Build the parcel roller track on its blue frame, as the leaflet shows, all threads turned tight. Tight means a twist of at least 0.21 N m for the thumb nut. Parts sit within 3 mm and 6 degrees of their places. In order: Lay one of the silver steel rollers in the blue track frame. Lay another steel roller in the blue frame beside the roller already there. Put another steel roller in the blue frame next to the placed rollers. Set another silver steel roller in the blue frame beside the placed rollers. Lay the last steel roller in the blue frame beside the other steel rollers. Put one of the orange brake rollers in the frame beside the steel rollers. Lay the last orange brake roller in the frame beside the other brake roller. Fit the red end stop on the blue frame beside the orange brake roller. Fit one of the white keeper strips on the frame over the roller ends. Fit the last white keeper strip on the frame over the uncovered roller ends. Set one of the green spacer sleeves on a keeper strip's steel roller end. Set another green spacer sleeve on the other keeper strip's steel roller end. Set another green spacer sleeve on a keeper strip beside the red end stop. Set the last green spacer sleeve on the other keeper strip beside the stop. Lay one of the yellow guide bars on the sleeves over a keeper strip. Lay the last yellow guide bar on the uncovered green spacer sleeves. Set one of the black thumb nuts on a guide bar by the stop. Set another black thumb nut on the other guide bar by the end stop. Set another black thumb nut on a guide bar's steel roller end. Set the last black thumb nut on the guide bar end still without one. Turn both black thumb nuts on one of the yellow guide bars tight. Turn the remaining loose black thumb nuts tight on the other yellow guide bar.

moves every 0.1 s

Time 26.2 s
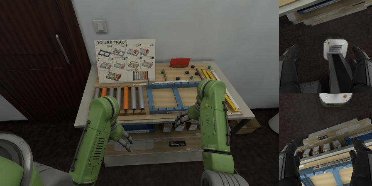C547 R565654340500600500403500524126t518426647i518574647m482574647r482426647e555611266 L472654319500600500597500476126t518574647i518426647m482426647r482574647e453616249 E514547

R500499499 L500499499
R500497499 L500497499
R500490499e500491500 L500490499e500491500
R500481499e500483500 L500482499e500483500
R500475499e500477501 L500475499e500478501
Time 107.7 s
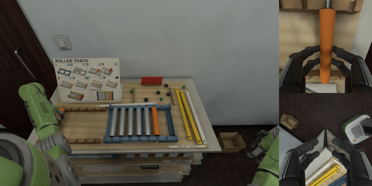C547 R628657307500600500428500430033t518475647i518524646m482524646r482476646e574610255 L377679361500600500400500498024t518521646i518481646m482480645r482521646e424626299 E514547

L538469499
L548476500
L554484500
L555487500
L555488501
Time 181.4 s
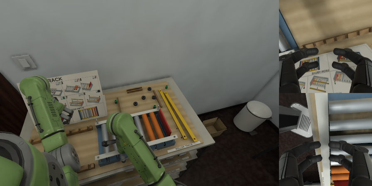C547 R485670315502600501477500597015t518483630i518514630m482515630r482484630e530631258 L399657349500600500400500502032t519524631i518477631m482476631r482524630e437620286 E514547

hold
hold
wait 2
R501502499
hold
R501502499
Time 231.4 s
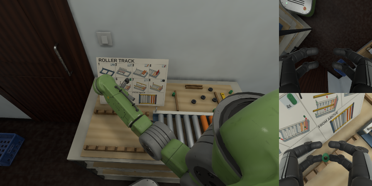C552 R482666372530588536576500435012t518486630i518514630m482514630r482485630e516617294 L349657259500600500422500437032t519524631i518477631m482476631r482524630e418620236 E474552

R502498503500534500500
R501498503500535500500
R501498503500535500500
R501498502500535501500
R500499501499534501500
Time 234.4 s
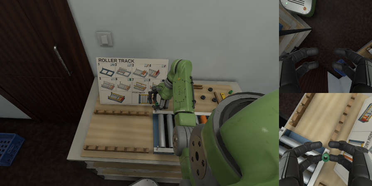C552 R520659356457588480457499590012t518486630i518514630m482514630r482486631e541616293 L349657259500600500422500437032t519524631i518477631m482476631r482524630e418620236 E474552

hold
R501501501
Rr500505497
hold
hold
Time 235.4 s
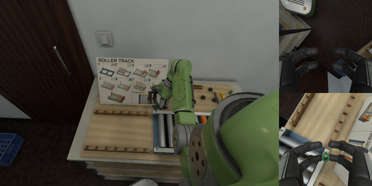C552 R520660356458588479457501590012t518486630i518514630m482514630r482486631e541615294 L349657259500600500422500437032t519524631i518477631m482476631r482524630e418620236 E474552

hold
hold
R501503500
R501505500
R501506500500500501500
R502506501
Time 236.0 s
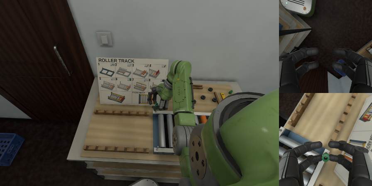C552 R520662356457588479457500590012t518486630i518514630m482514631r482486631e541617293 L349657259500600500422500437032t519524631i518477631m482476631r482524630e418620236 E474552

R502506501499500501500
R501506501
R501506501
R501506501
R500506501
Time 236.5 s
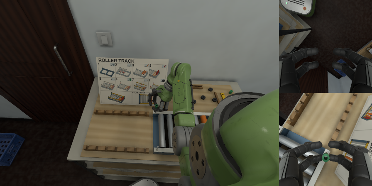C552 R520665356456587478457501590012t518486630i518514630m482514631r482486631e542618294 L349657259500600500422500437032t519524631i518477631m482476631r482524630e418620236 E474552

R500507501
R501507501
R501506501
R501506501
R501506501
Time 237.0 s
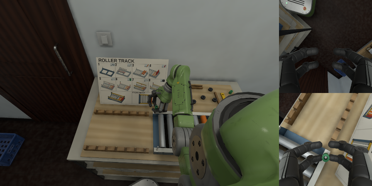C552 R520668356456587478457501590012t518486630i518514630m482514631r482486630e542620294 L349657259500600500422500437032t519524631i518477631m482476631r482524630e418620236 E474552

R501505501
hold
hold
hold
hold
R501509501
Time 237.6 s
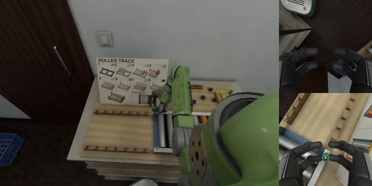C552 R520669356456587479457501590012t518486630i518514630m482514631r482486630e542621293 L349657259500600500422500437032t519524631i518477631m482476631r482524630e418620236 E474552

R501516501
R500518501
R500516501r500504498
R501510500
hold
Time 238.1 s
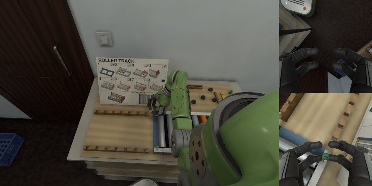C552 R520676356456587478457501590012t518486630i518514630m482514631r482485631e542625293 L349657259500600500422500437032t519524631i518477631m482476631r482524630e418620236 E474552

hold
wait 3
Rt500497500i500503500m500498498r500501498
Rt500491500i500509500m500505498r500494498
Rt500491501i500509501m500508499r500492499
Rt500494500m500509499r500491499
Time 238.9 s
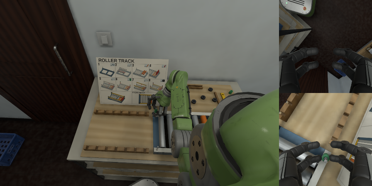C552 R520676356456587479457501590026t518479631i518521630m482518629r482481629e542625293 L349657259500600500422500437032t519524631i518477631m482476631r482524630e418620236 E474552

Rm500506501r500494501
hold
hold
Rm500501501r500500501
R500498501
R500486501
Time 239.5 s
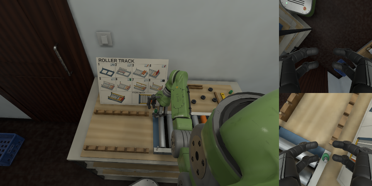C552 R520676356456587479457501590031t518476630i518523631m482524630r482476630e542625293 L349657259500600500422500437032t519524631i518477631m482476631r482524630e418620236 E474552

R502472502500498499500
R508465505502490497500
R515466510504479495500
R522478515506466493500
R527491518508457491500
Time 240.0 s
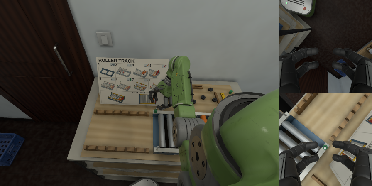C552 R526661359469591473433499575031t518476630i518523631m482524631r482476630e541609300 L349657259500600500422500437032t519524631i518477631m482476631r482524630e418620236 E474552

R528498520511453492500
R526498521512453494500e496492509
R525498522513453496500e497502503
R524498523514453498500
R522498524515453501500
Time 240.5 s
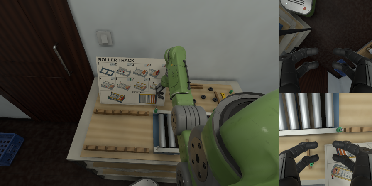C552 R540658370499598482400499499031t518476630i518523631m482524631r482476630e540603305 L349656259500600500422500437032t519524631i518477631m482476631r482524630e418620236 E474552

R521499526514453503500
R519499528513453506500
R517499530512453508500
R516499532511453510500
R515503532510454510500
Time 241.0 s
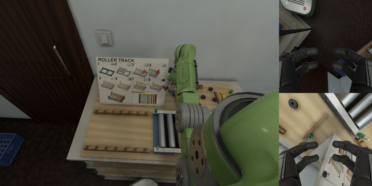C552 R549657385493600503436498423031t518476630i518523631m482524631r482476630e545604308 L349656259500600500422500437032t519524631i518477631m482476631r482524630e418620236 E474552

R513516529508460510500
R509532525506468509500
R506544519503477507500
R504546514502484505500
R502538509502489504500
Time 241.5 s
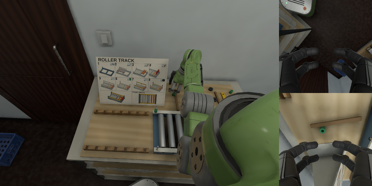C552 R553673397477597503486499401031t518476630i518523631m482524631r482476630e551605321 L349656258500600500422500437032t519524631i518477631m482476631r482524630e418620236 E474552

R501527505501493503500
R501515503
hold
hold
hold
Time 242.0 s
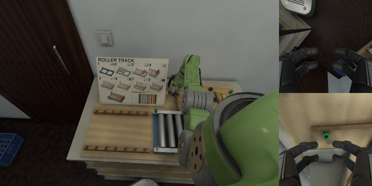C552 R553680398474597502492500400031t518476630i518523631m482524631r482476630e552607324 L349656258500600500422500437032t519524631i518477631m482476631r482524630e418620236 E474552

hold
R503509499e500512497
R505517498e501518496
R504520498500500500500
R502515501
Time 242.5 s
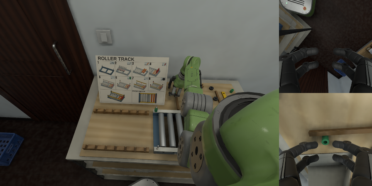C552 R554683398474597502492500400031t518476630i518523631m482524631r482476630e553610323 L349654258500600500422500437032t519524631i518477631m482476631r482524630e417618236 E474552

R500509501
hold
hold
R501501500
Rt500503500i500497499m500497500r500503500
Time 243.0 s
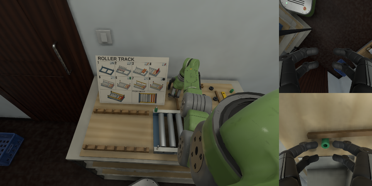C552 R554685398474597502492500400031t518476630i518523631m482524631r482476630e553611323 L349654258500600500422500437032t519524631i518477631m482476631r482524630e417618236 E474552

Rt500505500i500494499m500495500r500508500
R501502501i500495500r500505500
Ri500495500m500495500r500505500
R501502501t500502500i500495500m500495500r500505500
Rt500502500m500495500r500504500
